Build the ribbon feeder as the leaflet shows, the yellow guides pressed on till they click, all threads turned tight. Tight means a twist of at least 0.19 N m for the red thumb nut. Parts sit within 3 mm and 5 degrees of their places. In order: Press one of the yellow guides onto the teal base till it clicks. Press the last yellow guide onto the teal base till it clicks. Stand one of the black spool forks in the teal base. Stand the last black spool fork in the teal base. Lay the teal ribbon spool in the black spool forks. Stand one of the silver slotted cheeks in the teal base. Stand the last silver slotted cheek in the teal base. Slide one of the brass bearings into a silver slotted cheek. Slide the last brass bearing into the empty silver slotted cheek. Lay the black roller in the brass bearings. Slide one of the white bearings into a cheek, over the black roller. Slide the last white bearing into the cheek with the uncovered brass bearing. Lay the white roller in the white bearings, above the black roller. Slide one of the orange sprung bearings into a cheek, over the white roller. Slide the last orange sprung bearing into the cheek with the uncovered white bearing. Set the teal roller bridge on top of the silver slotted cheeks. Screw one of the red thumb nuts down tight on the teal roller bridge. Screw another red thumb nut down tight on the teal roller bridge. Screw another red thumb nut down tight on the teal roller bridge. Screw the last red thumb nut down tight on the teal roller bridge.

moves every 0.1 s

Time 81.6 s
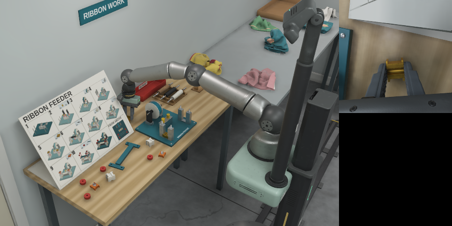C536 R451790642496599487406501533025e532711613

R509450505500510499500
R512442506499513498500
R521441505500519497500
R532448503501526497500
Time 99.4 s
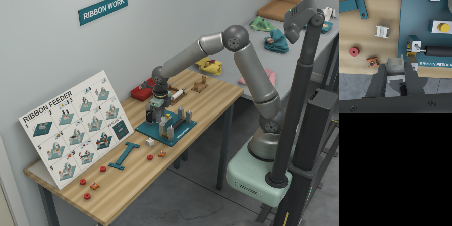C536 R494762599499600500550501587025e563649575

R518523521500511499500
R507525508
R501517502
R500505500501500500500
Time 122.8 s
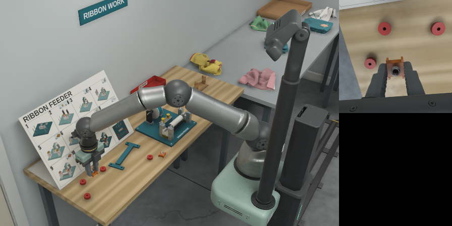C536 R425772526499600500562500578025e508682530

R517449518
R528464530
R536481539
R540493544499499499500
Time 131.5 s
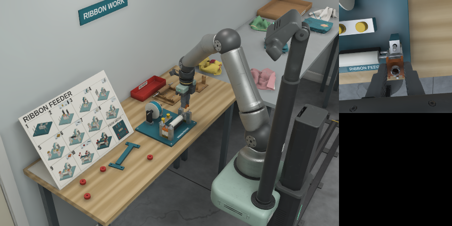C536 R523770637500600500559500581025e555653574

R501515500500499500500
R499504500
R500500500
hold
R500500500
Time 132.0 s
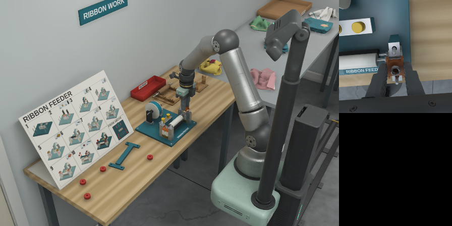C536 R523772637500600500558500581025e554654576

R499502500500500499500
R499504500500500498500
R500506500
R500507500
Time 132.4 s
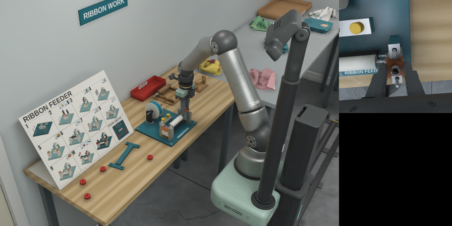C536 R523774637501600500558499581025e553655576

R500510500
R500513500
R500511500
R500506500
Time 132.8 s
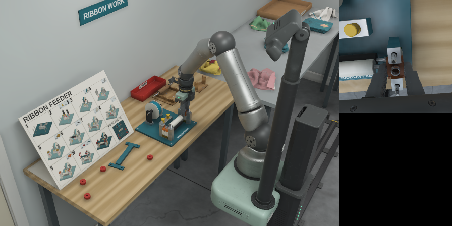C536 R523779637501600500558499581025e552657579

R500503500
hold
hold
R500501500500500500511
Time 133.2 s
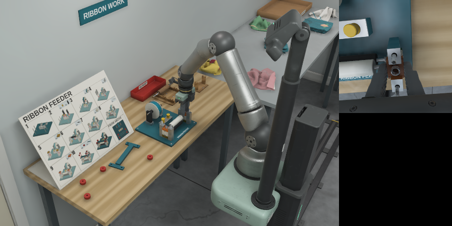C536 R523779637501600500558499581026e551658579

hold
R500500500
hold
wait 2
R500486500
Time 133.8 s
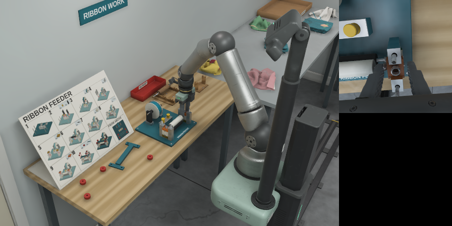C536 R523779637501600500558499581036e551658579

R498472498500501500500
R487467488500507500500
R475472477500514500500
R465484467500520500500
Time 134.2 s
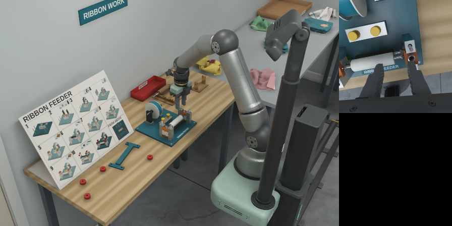C536 R515766630501600500570499571036e553652570

R458495461500523500500
R455500460500524500500
R455500459500525500500
R456500459500525500500
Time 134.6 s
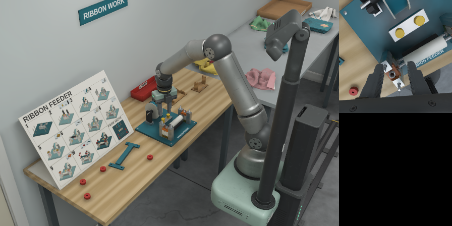C536 R495765612501600500591499541036e545652560

R455501459500525500500
R455500460500525501500e477508475
R455500460500525501500
R455500459500525500500
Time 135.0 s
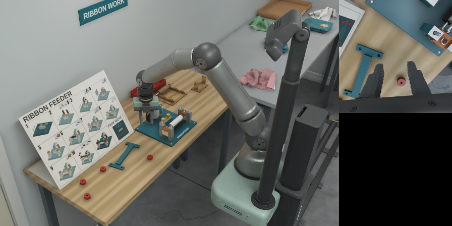C536 R474765594501600500600499503036e534656549

R456501460500525500500
R459506462500524501500
R462513466500521501500
R470523473500516501500
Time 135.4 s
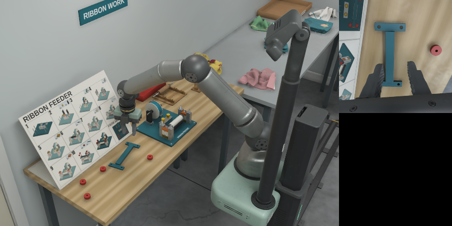C536 R456769578500600500595500469036e524663540

R480531481500511501500
R489535491500506500500
R495535496500503500500
R499531499
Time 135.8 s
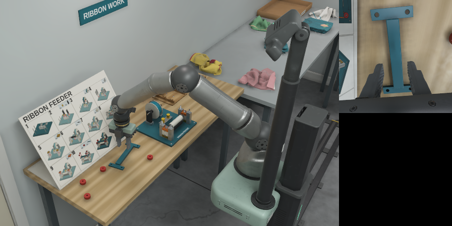C536 R451785575500600500592500461036e515672538

R501526500
R500515501
R500505500
hold
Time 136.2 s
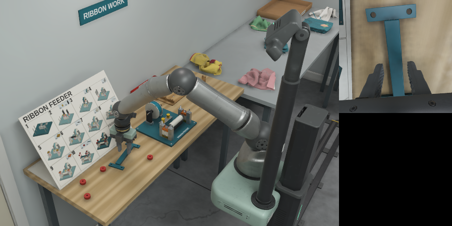C536 R451790575500600500592500461036e513675539

hold
R500510500
R500519500500500500491
R500515500
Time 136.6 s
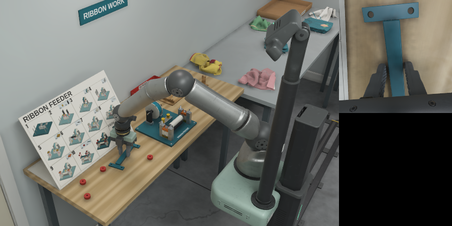C536 R451795575500600500592500461027e511677539

hold
hold
R500500500500500500487
R500500500
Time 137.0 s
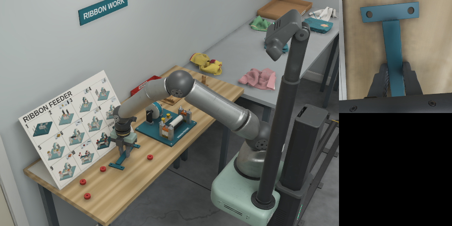C536 R451796574500600500592500461021e511678540

hold
hold
R500500500500500500492
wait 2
R500486500
R500471500
R500456501
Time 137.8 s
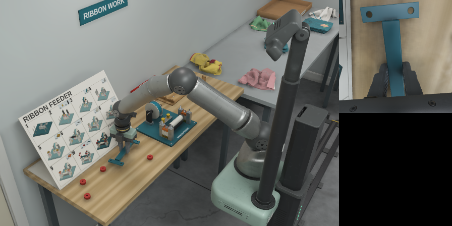C536 R451787574500600500592500461021e513675539

R502447502
R511445509500502500500
R522452517500503500500
R533468527500504500500
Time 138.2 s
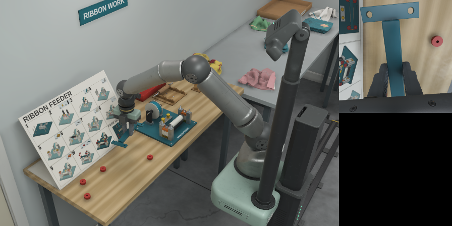C536 R458765580499600500591501458021e524662538

R541484533500504500500
R545494536500505499500
R545498537500505499500
R545500537500505500500
